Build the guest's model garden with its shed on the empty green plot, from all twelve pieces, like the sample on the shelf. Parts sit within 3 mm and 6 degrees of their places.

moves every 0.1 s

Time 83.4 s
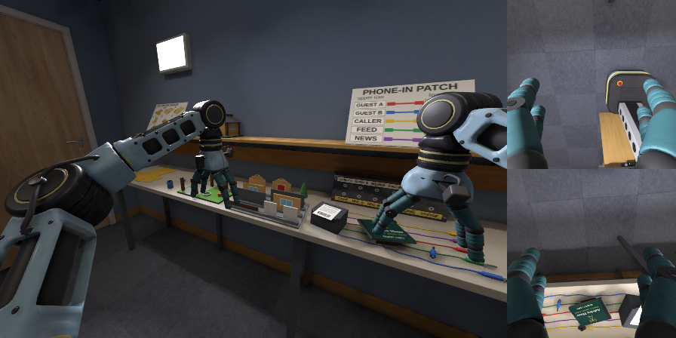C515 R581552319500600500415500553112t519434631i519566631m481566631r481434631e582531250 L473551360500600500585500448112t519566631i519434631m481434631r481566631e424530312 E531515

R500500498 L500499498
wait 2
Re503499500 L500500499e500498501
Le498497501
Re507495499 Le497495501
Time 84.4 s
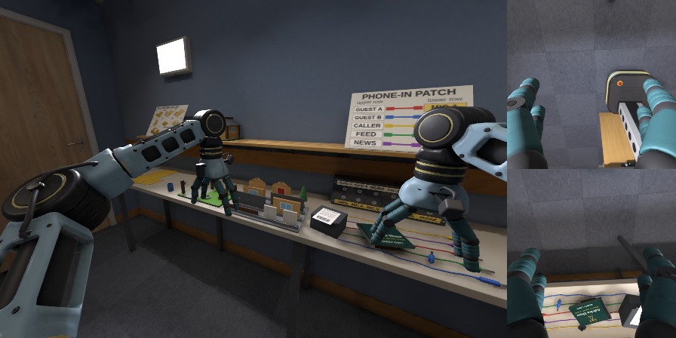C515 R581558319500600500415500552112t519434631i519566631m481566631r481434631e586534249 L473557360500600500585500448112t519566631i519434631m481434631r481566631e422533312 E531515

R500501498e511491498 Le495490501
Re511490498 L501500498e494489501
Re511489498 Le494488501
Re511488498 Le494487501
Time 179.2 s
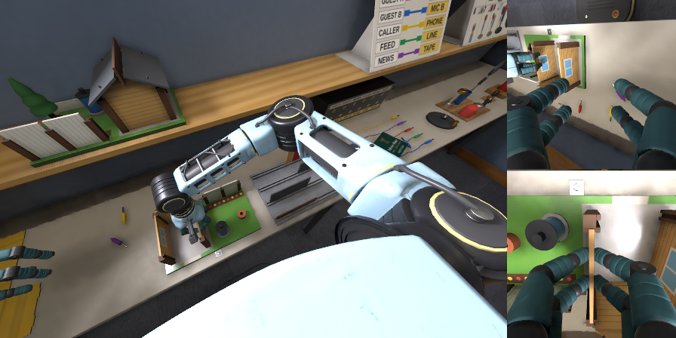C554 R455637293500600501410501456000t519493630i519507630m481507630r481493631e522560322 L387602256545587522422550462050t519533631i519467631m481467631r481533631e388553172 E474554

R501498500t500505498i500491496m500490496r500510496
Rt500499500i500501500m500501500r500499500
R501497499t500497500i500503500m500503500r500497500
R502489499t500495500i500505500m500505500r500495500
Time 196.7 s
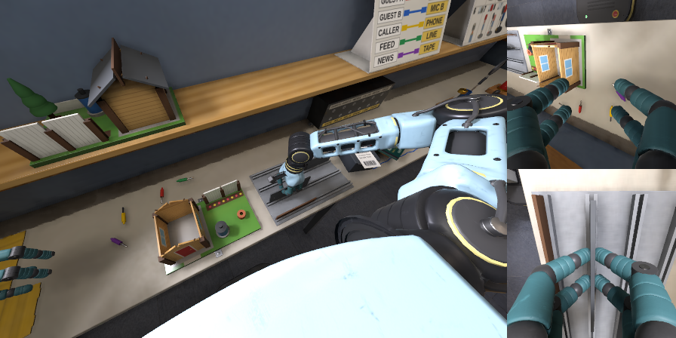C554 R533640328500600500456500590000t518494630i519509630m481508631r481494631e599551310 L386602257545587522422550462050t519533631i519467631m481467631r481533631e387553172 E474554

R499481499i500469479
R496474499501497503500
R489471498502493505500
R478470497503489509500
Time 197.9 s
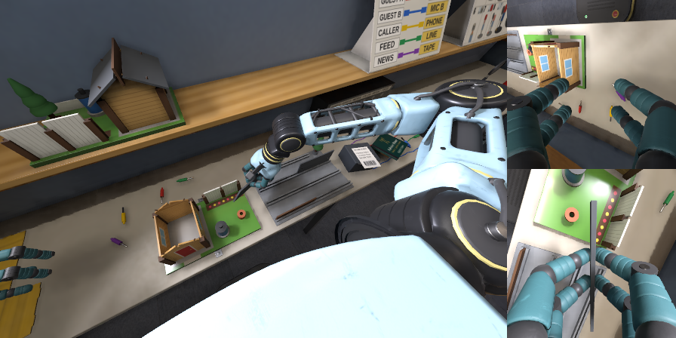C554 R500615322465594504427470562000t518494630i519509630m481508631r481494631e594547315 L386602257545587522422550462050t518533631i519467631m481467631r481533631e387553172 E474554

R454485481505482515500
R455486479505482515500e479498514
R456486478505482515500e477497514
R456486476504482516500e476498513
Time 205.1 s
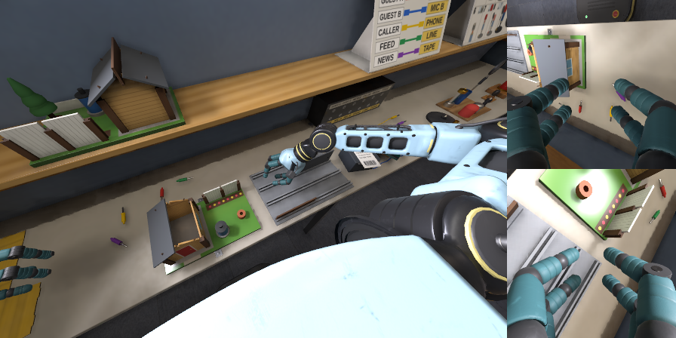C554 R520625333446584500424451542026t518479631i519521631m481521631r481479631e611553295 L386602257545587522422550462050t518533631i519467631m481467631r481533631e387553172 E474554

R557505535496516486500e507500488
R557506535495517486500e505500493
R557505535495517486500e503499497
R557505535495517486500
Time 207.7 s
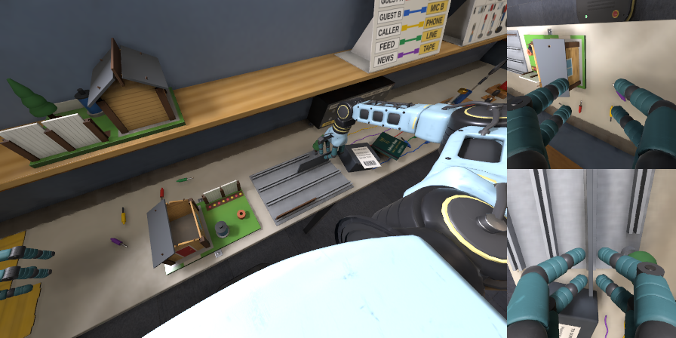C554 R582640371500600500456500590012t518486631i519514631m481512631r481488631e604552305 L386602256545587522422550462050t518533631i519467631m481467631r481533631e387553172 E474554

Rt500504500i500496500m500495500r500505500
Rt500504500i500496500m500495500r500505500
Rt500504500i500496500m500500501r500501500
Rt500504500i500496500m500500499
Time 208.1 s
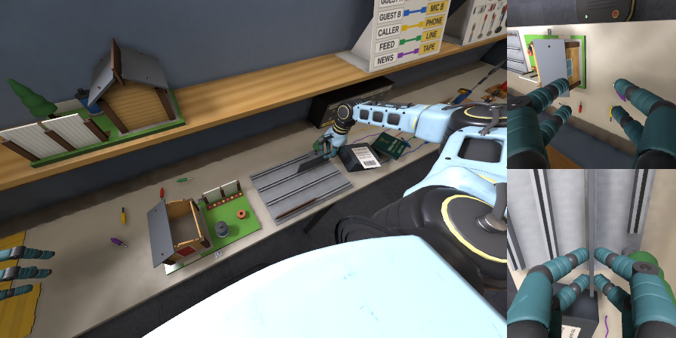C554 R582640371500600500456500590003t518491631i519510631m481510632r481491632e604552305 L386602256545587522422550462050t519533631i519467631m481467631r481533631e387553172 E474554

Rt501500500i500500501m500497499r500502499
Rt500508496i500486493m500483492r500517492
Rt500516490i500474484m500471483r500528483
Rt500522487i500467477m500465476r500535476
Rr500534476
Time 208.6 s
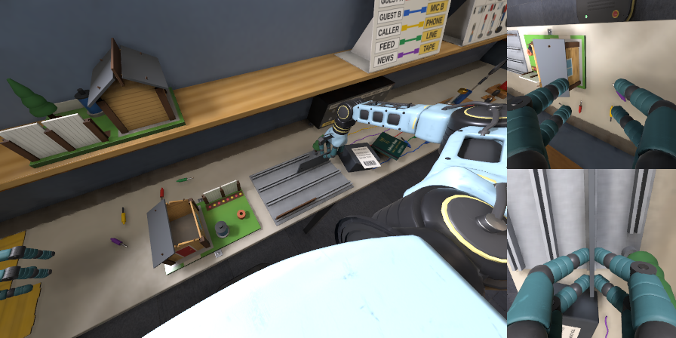C554 R582640371500600500456500590000t519493630i519508630m481508631r481493631e604552305 L386602256545587522422550462050t518533631i519467631m481467631r481533631e387553172 E474554

R499499499t500520488
hold
R499499499
hold
hold
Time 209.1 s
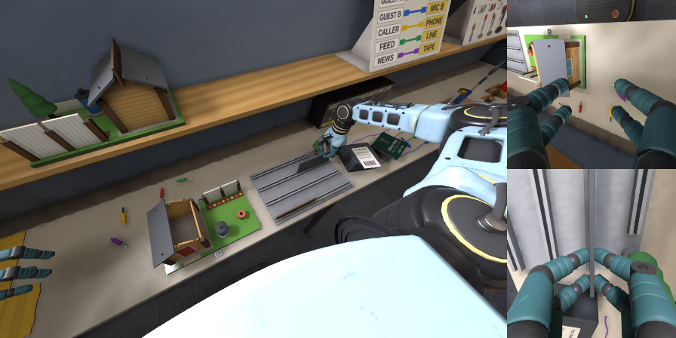C554 R582640371500600500456500590000t519493629i519508630m481508631r481493631e604552305 L386602256545587522422550462050t519533631i519467631m481467631r481533631e387553172 E474554

R500490499 L510499504t500507500i500493500m500493500r500507500
R499480499500500501500 L522499509t500519500i500481500m500481500r500519500
R496475497501497503500 L537498517t500524500i500474500m500474500r500526500
R490475493502493506500 L548497522t500519500
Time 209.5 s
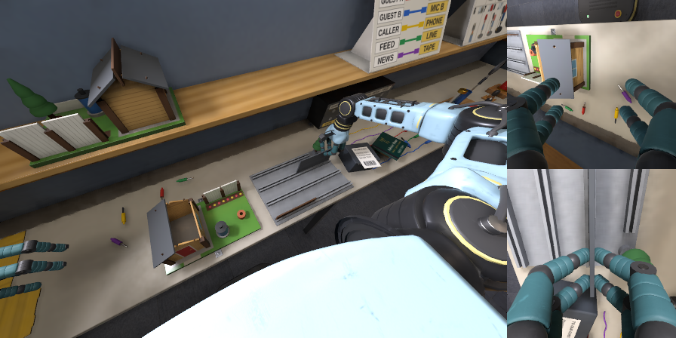C554 R582635371499600501456499590000t519493629i519508630m481508631r481493631e605552303 L393601260545587522422550462082t518550632i519452632m481452632r481548632e387553173 E474554

R477478487503489509500 L555496525
R465481481503485512500 L558496527
R455483477504483514500 L558497527
R450484475504482515500 L559497527
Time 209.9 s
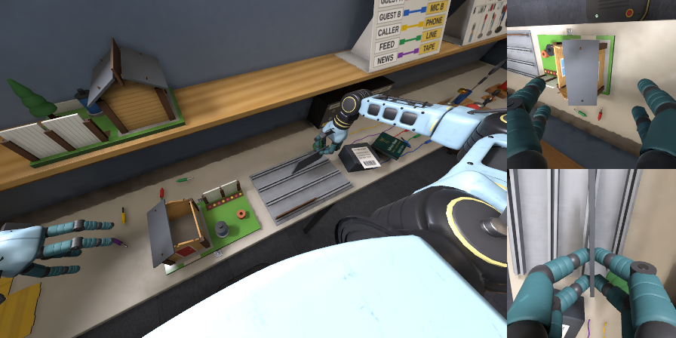C554 R570628365486599504443489581000t519493629i519508630m481508631r481493631e609552297 L412600269544587521422549462103t518560631i519441631m481441631r481559631e382551181 E474554

R448485474504482515500 L559497527
R447485473504482515500 L559496527
R447484473505482515500 L559496527e490488553
R447483472505482515500 L559496527e493486559
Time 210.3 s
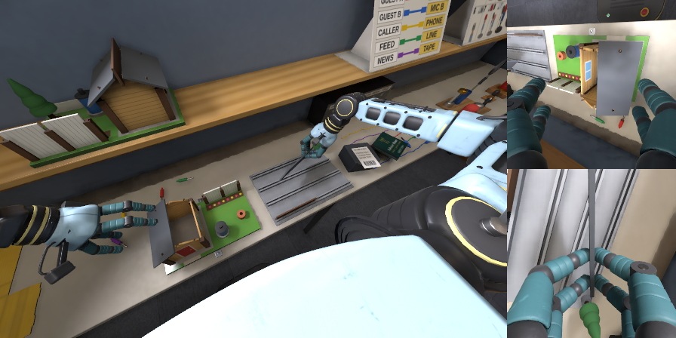C554 R552623357469595505430474566000t519493629i519508630m481508631r481493631e612552293 L433599279544587521422549462103t518560631i519440631m481441631r481560631e377548197 E474554

R447483472504482515500 L558496526e498483562
R446484472504482515500 L555497525
R445484472504482516500 L546497521
R444484472504482516500 L534498515
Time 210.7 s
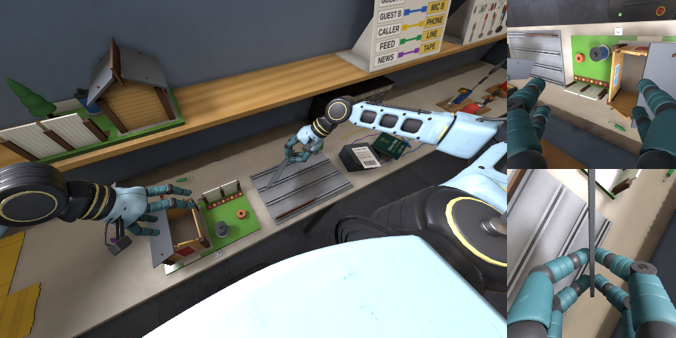C554 R533617347453588502423458548000t519493629i519508630m481508631r481493631e611552293 L452598288544587521422549462103t518560631i519440631m481441631r481560631e378542218 E474554

R444484471505482516500 L520498508
R443485471505482515500
R443485471505482515500t500519489r500533477e487496522
R442485471504482515500e482493525 L500500499e500499499
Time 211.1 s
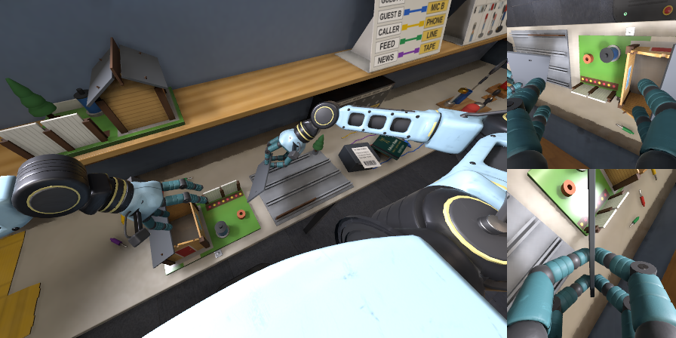C554 R513612338438579495423442528000t519493629i519508630m481508631r481493631e608551299 L457598290545587521422550462103t518560631i519440631m481441631r481560631e379541224 E474554

R443486472504482515500 Le499501499
R444486473505482515500
R446485473505482515500
R446485473505482516500
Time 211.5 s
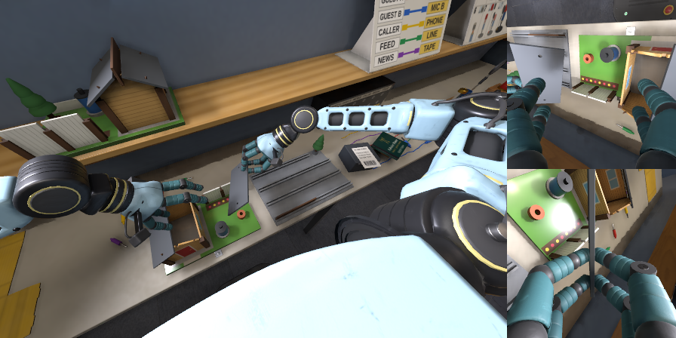C554 R493607329428568484431429508000t519493629i519508630m481508631r481493631e600549308 L457598290545587522422550462103t518560631i519440631m481441631r481560631e379541224 E474554

R446485473504482516500
R447486474504482515500
R447489474504483515500e462509526
R448492475505484515500e458513524
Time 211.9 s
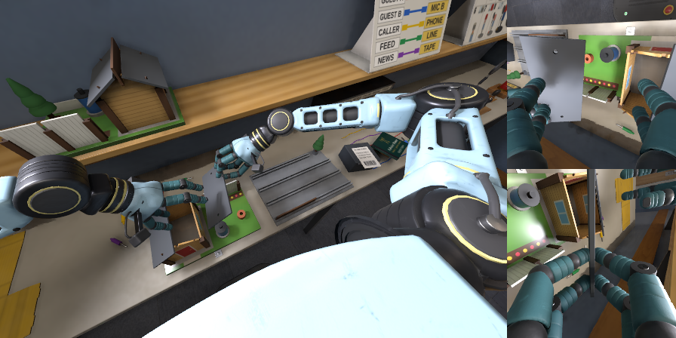C554 R474602320423556471444418490000t519493629i519508630m481508631r481493631e589550318 L457598290545587522422550462103t518560631i519440631m481441631r481560631e379541224 E474554

R456498479504487513500e463514519
R466502483503490509500e471516513
R480503489e483512507
R491502494500498503500e492507503
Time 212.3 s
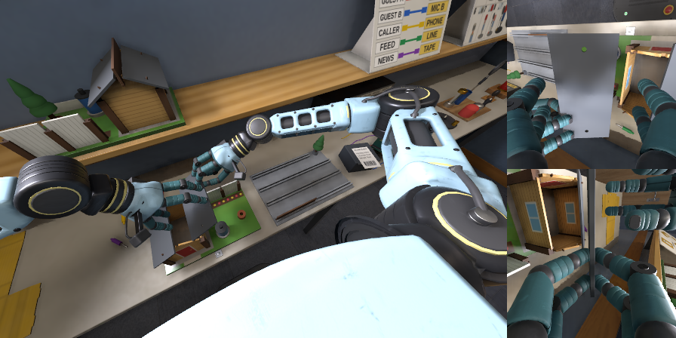C554 R461602313421548462456413480000t519493629i519508630m481508631r481493631e578555323 L457598290545587522422550462103t518560631i519440631m481441631r481560631e379542224 E474554

hold
R500500499500500501500
hold
hold
hold
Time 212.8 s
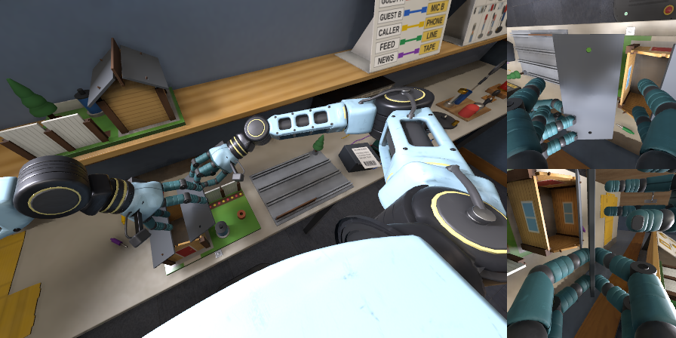C554 R460602313421547462457412480000t519493629i519508630m481508631r481493631e577556324 L457598290545587522422550462103t518560631i519440631m481441631r481560631e379542224 E474554

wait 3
Rt500519490i501468477 L505507502t500496500i500504500m500504500r500495500
L510514504500499499500
L512518505500499498500t500496500i500504500
L511518504500499498500t500497500i500505501m500506501r500495501
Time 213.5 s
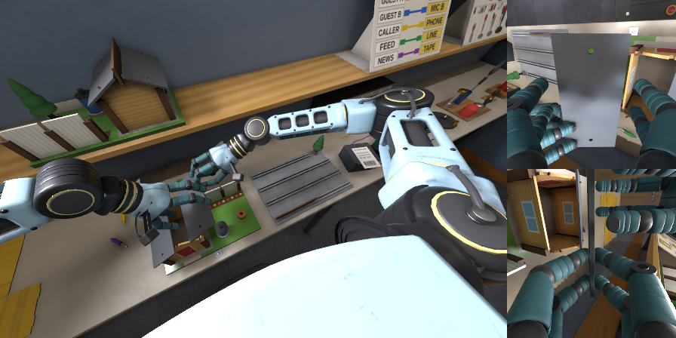C554 R460602313421547462457412480000t519493630i519508630m481508631r481493631e577556324 L459602292546586522423551462095t518556631i519444631m481444631r481555631e380543227 E474554

L508512502t500501500i500499500m500501500r500500499
R501499498 Lt500497501i500506501m500506501r500494501
Lt500500499i500499499m500498499r500502499
Lt500500499
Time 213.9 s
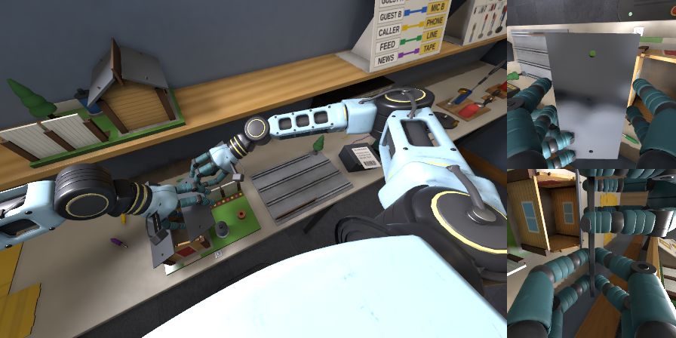C554 R461602313421547462457412480000t519493630i519508630m481508631r481493631e578555324 L461605292547586522424552461090t518554632i519448632m481448632r481552632e380544229 E474554

hold
Lt500494500i500505500m500505500r500494500
Lt500498500i500502500m500503500r500497500
Lt500493501i500510501m500510501r500490501
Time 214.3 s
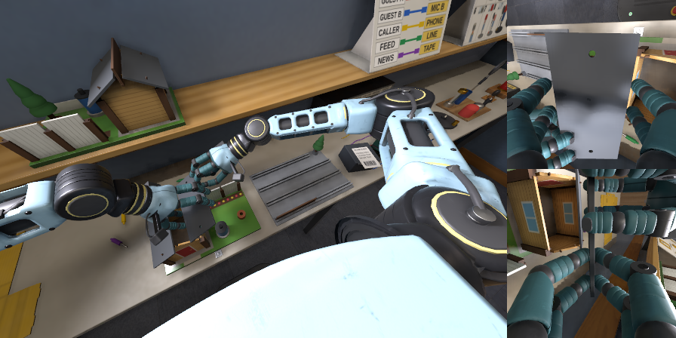C554 R461602313421547462457412480000t519493630i519508630m481508631r481493631e577556324 L461605292547586522424552461087t518551631i519448631m481448631r481551631e380544229 E474554

Lt500495500i500504500m500505500r500495500
Li500504500m500505500r500499500
Lt500498500i500504500m500505500r500495500
Lt500492501i500514501m500514501r500486501
Lt500487501i500522500m500522500r500477500
Lt500486500m500522499
Lr500478499
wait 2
R500500499t500510495i500482490m500481490r500518490
Rt500499500i500499500m500501500r500501500
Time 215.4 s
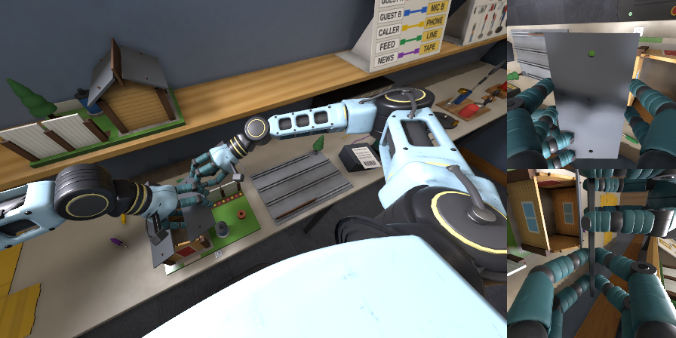C554 R461602313421547462457412480000t519492630i519509630m481509631r481492631e577556324 L461605292547586522424551461080t518548631i519452632m481452631r481548631e380544229 E474554

Rt500498500i500502500m500502500r500498500
Rt500496500i500504500m500504500r500496500
Rt500489500i500510499m500511499r500488499
Rt500487501i500512500m500512500r500486500
Rt500492501i500508501m500508500r500491500
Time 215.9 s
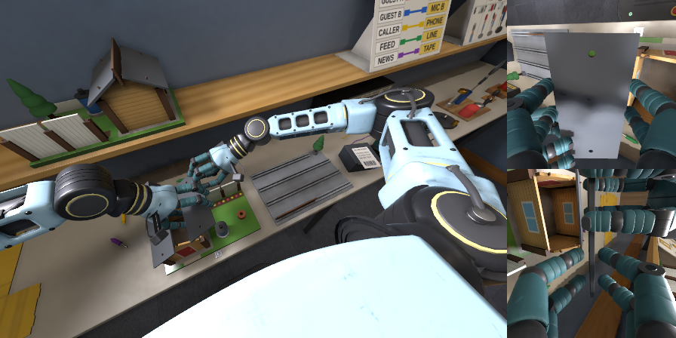C554 R461602313421547462457412480019t519482630i519517630m481518631r481483631e577556324 L461605292547586522424552461080t518548631i519452632m481452631r481548631e380544229 E474554

hold
R505497501
R513492505500500499500
R521492507498502496500
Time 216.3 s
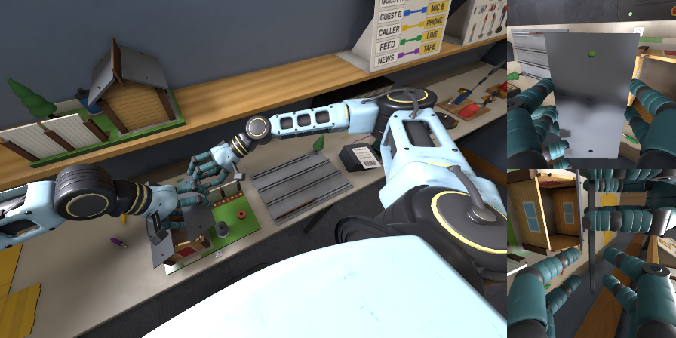C554 R462601314421547462457412480026t519479631i519521631m481521631r481479631e579555323 L461605292547586522424552461080t518548631i519452632m481452631r481548631e380544229 E474554

R526496507496505491500
R528504504493508486500
R529511501492509482500
R530515499491510481500 L500502499499500502500
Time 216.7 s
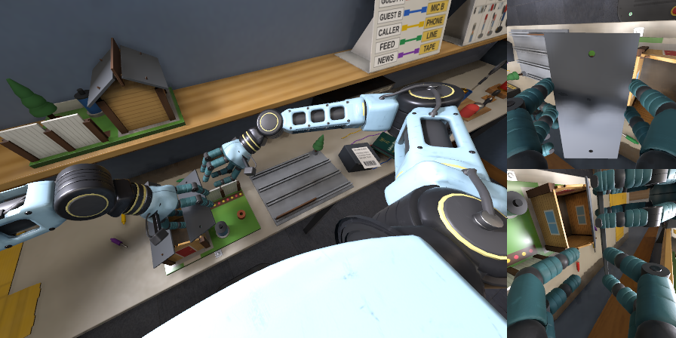C554 R472602316425556465444418490025t519479631i519521631m481521631r481479631e585551320 L461605292547586522424552461080t518548631i519452632m481452631r481548631e380544229 E474554

R531518498492511481500 L499505499498500505500
R532519497492512481500e512486492 L498507500495500510500
R533519496493513481500 L498509500493500515500
R533519497494513482500 L498511500492500518500
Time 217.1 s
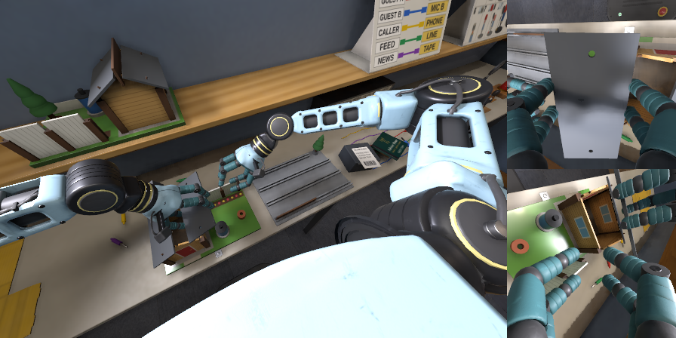C554 R483609315434568469427432507025t519479631i519521631m481521631r481479631e590547317 L461608292538591517419542459080t518548631i519452632m481452631r481548631e382542235 E474554

R534519496494513482500 L498511500491500520500e520485536
R534518496494514482500e514501489 L498512500491500520500e524484537
R534518497495515482500e516505488 L498512500491500520500
R534519497496515482500e516510488 L497513500491501520500
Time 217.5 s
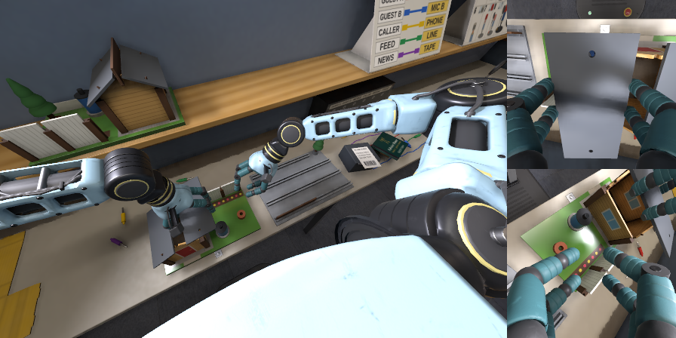C554 R495616314445579474417450525025t519479631i519521631m481521631r481479631e596547313 L459612292515599507412517456080t518548631i519452632m481452631r481548631e390537247 E474554

R533520497496515483500e514508488 L497513500491501521500
R533521498497516483500 L497514499491501521500
R532521498497517483500 L497514499491500520500
R532521498498517484500 L497514499490500520500
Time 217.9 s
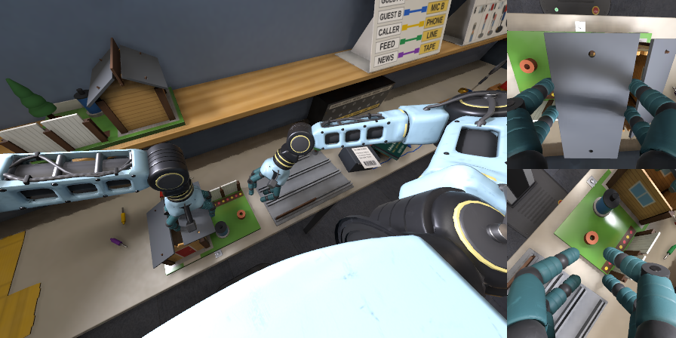C554 R507623314457588479415469543025t519479631i519521631m481521631r481479631e600549308 L457617292491599495411489457079t518548631i519452632m481452631r481548631e401535259 E474554

R532521497499517484500 L498513500491500520500
R533521497499517484500 L498513499491501520500
R532521496500518484500 L498513499491501520500
R532520496500518485500 L496513498492500517500
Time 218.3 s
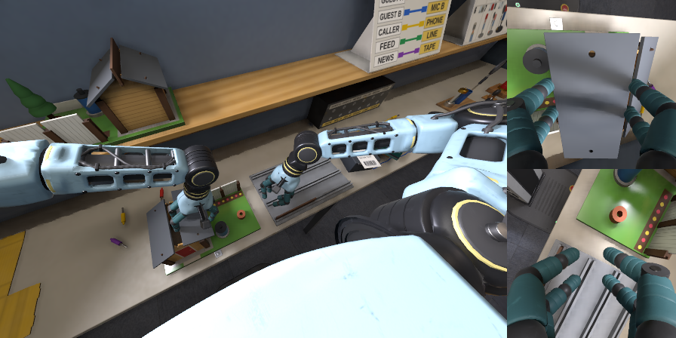C554 R519631314470594486422485561025t519479631i519521631m481521631r481479631e604551304 L456622292467593483416463460079t518548631i519452632m481452631r481548631e414538268 E474554

R531519496501518486500 L495513498494500514500
R531518495502518486500 L495510497497500509500
R531518494503519486500 L497506497
R530517494504519486500
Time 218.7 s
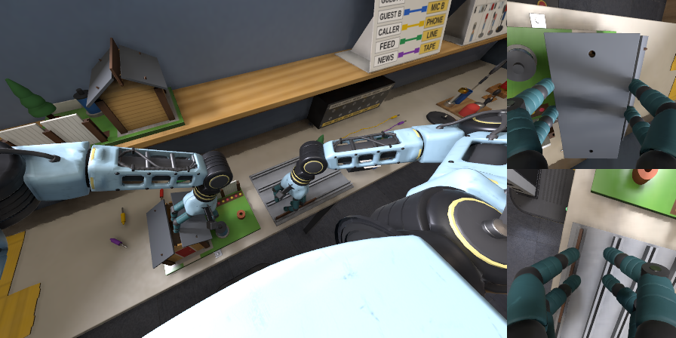C554 R530638313484598492436496577025t519479631i519521631m481521631r481479631e607553300 L454626292455587478422450462079t518548631i519452632m481452631r481548631e420541272 E474554

R528517494504519487500
R523516495504517488500e499505499
R515514496503513491500e497505503
R508510497502508494500e496504505
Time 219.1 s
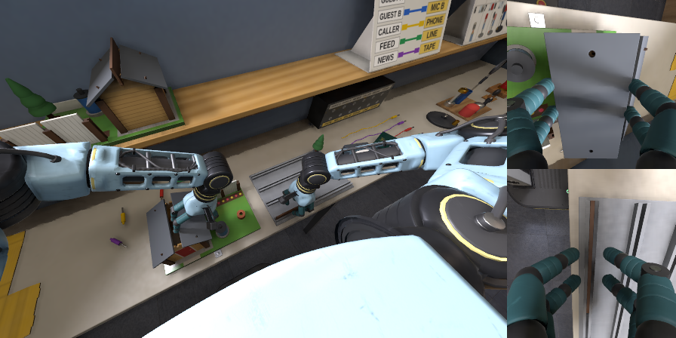C554 R539644311497600499453500588025t519479631i519521631m481521631r481479631e607554299 L454626292455587478422450462079t518548631i519452632m481452631r481548631e420541272 E474554

hold
R501502499501502498500
hold
hold
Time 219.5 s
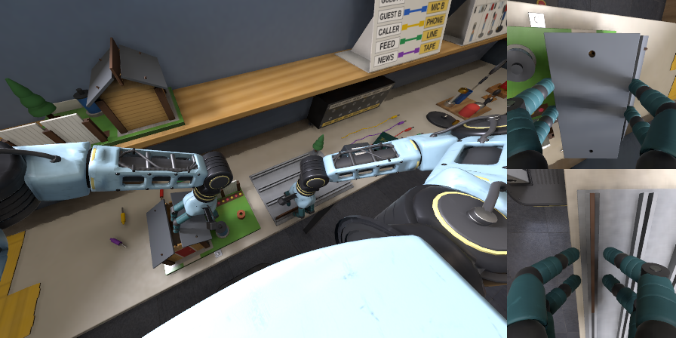C554 R540646311500600500457500590025t519479631i519521631m481521631r481479631e606555301 L454626292455587478422450462079t518548631i519452632m481452631r481548631e420541272 E474554

R499499499
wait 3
L499500499
hold
hold
L498502498
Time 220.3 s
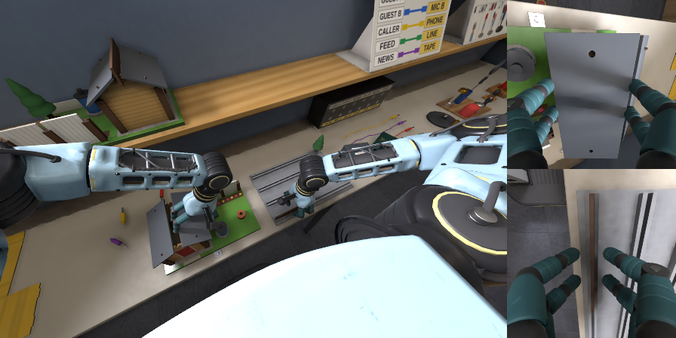C554 R540646311500600500457500590025t519479631i519521631m481521631r481479631e606555301 L454626292455587478422450462079t518548631i519452632m481452631r481548631e420541272 E474554

L497503498
L496504498500501499500
L497503498
L497503498
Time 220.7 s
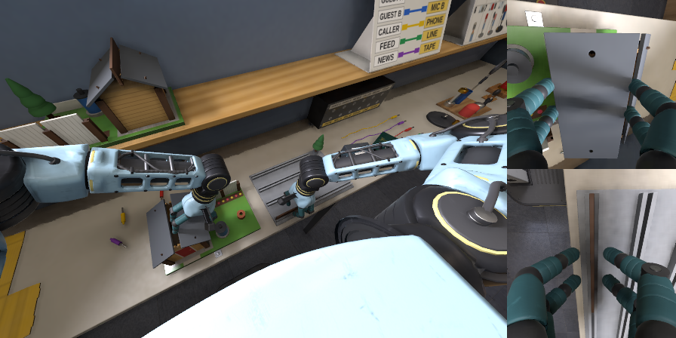C554 R540646311500600500457500590025t519479631i519521631m481521631r481479631e606555301 L453628292456587479421451463079t518548631i519452632m481452631r481548631e419541272 E474554

L498503498500500500500
L497505497e502500501
L497505497
hold
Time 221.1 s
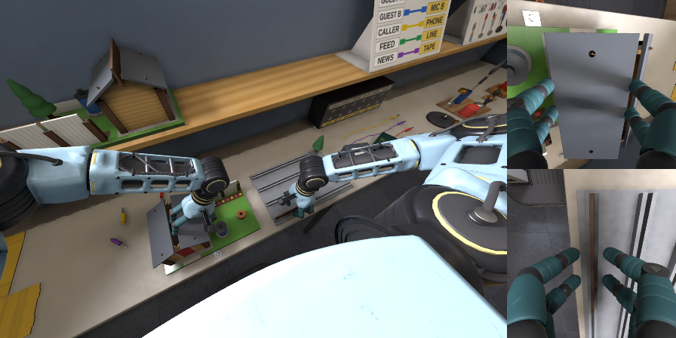C554 R540646311500600500457500590025t519479631i519521631m481521631r481479631e606555301 L452630291455587478422450463079t518548631i519452632m481452631r481548631e419542272 E474554

hold
L499500498
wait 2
L499502499
L498504498
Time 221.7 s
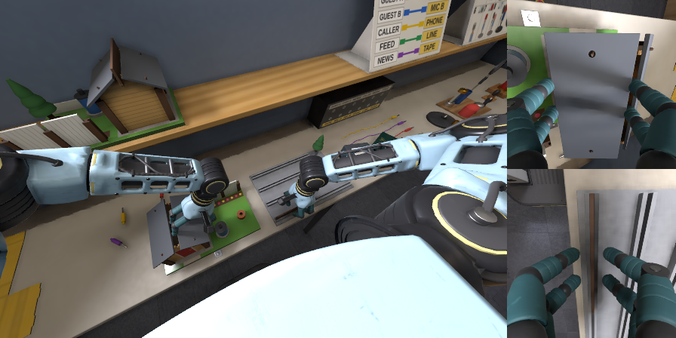C554 R540646311500600500457500590025t519479631i519521631m481521631r481479631e606555301 L452630291456587478421451463079t518548631i519452632m481452631r481548631e419542272 E474554

hold
hold
L499500499
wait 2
R500505499t500504500i500494500m500495500r500505500 Lt500494500i500511500m500511500r500489500
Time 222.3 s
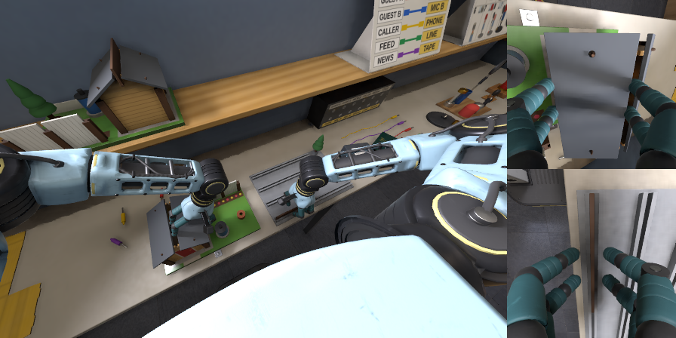C554 R540646311500600500457500590025t519479631i519521631m481521631r481479631e606555301 L451631291455587478422450463080t518548631i519452632m481452631r481548631e419542272 E474554

R499511499 L500499499t500501500i500501500m500501500r500501500
R500514498t500505500i500494500m500495500r500505500 Lt500502500i500498500m500498500r500502500
R500513498t500504500i500494500m500495500r500505500 Lt500503500i500496500m500497500r500503500
R500509499t500504500i500494500m500495500r500505500 Li500497500m500497500
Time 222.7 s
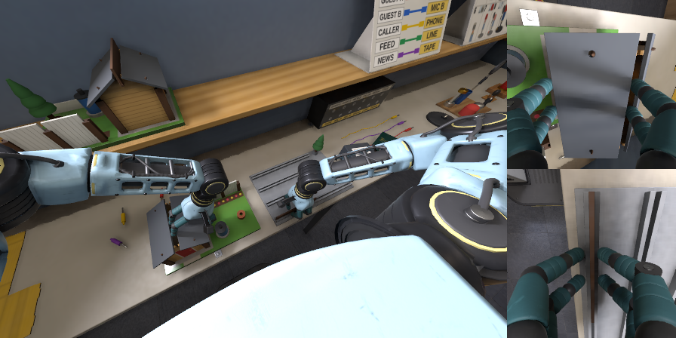C554 R540651311500600500457500590012t519485631i519513631m481515631r481485631e605556303 L452631291455587478421451463086t518551631i519449631m481449631r481550631e419542272 E474554

Rt500504500i500494500m500495500r500505500
Rt500504500i500494500m500495500r500505500 Lt500501500i500501500r500501500
Rt500504500i500494500m500495500r500505500 Lt500501500i500500499r500501500
Rt500505500i500499499m500495500r500505500 Li500499500
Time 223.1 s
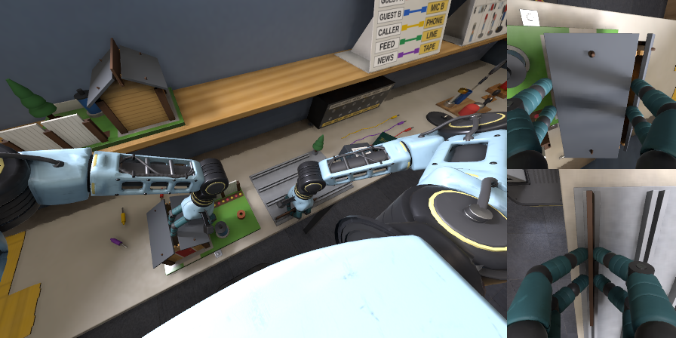C554 R540651311500600500457500590003t519490631i519509632m481509631r481490631e604556303 L452631291455587478421451463087t518552631i519449631m481448631r481551631e419542272 E474554

Rt500505500m500494500r500501500 Li500499500
Rt500507497i500485493m500487494r500513494
Rt500515491i500471483m500475484r500525485
Rt500521486i500464475m500466475r500534476
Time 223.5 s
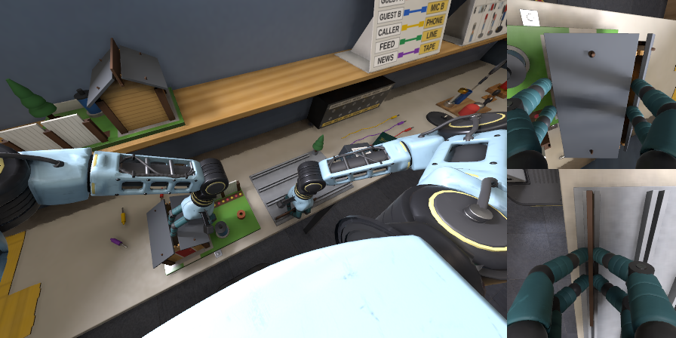C554 R540651311500600500457500590000t519492630i519507631m481507631r481492631e604556303 L452631291455587478421451463088t518552631i519448631m481448631r481552631e419542272 E474554

R499498498i500466476m500468476r500533477 L500498499
R500489498 L504490500
R499480498500499500500 L505480501501500499500
R495476498500495500500m500469477 L493471494503500495500
